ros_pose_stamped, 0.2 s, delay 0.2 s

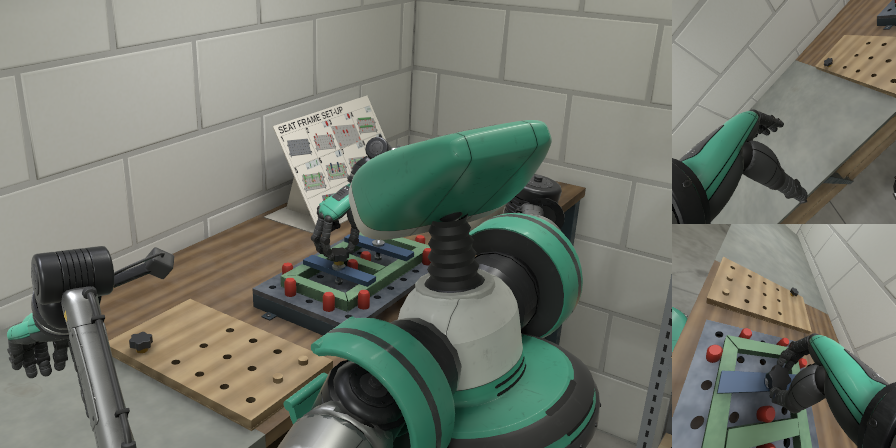R 514 -362 125, -2 2 -100, 44 90 1, 35, tips 16 21 124, 24 70 125, 6 71 125, -10 43 56, -22 41 51. L 359 382 270, 0 0 -100, -97 24 0, 96, tips 15 12 123, 21 -106 124, 4 -106 125, -13 -107 122, -28 -104 102. Base. Camera -336 800 804, 55 -74 -40, -80 -60 1
right_pose: {position: {x: 0.5144, y: -0.3618, z: 0.1248}, orientation: {x: -0.228, y: -0.973, z: -0.009, w: 0.014}}
right_gripper: {position: 0.0349}
right_thumb: {thumb_x: 0.0157, thumb_y: 0.0209, thumb_z: 0.1242}
right_index: {index_x: 0.0238, index_y: 0.0702, index_z: 0.1255}
right_middle: {middle_x: 0.0061, middle_y: 0.0714, middle_z: 0.1254}
right_ring: {ring_x: -0.0100, ring_y: 0.0430, ring_z: 0.0557}
right_little: {little_x: -0.0219, little_y: 0.0413, little_z: 0.0508}
left_pose: {position: {x: 0.3591, y: 0.3822, z: 0.2704}, orientation: {x: 0.616, y: -0.788, z: 0.002, w: 0.000}}
left_gripper: {position: 0.0960}
left_thumb: {thumb_x: 0.0151, thumb_y: 0.0120, thumb_z: 0.1231}
left_index: {index_x: 0.0211, index_y: -0.1057, index_z: 0.1242}
left_middle: {middle_x: 0.0040, middle_y: -0.1062, middle_z: 0.1253}
left_ring: {ring_x: -0.0125, ring_y: -0.1069, ring_z: 0.1215}
left_little: {little_x: -0.0281, little_y: -0.1044, little_z: 0.1022}
base: {forward: 0.0000, left: 0.0000, turn_left: 0.000}

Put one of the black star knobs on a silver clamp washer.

right_pose: {position: {x: 0.5143, y: -0.3624, z: 0.1223}, orientation: {x: -0.430, y: -0.902, z: -0.007, w: 0.014}}
right_gripper: {position: 0.0196}
right_thumb: {thumb_x: 0.0167, thumb_y: 0.0439, thumb_z: 0.1182}
right_index: {index_x: 0.0228, index_y: 0.0582, index_z: 0.1225}
right_middle: {middle_x: 0.0061, middle_y: 0.0594, middle_z: 0.1214}
right_ring: {ring_x: -0.0102, ring_y: 0.0433, ring_z: 0.0556}
right_little: {little_x: -0.0215, little_y: 0.0413, little_z: 0.0507}
left_pose: {position: {x: 0.3594, y: 0.3821, z: 0.2704}, orientation: {x: 0.616, y: -0.788, z: 0.003, w: 0.000}}
base: {forward: 0.0000, left: -0.0001, turn_left: 0.000}
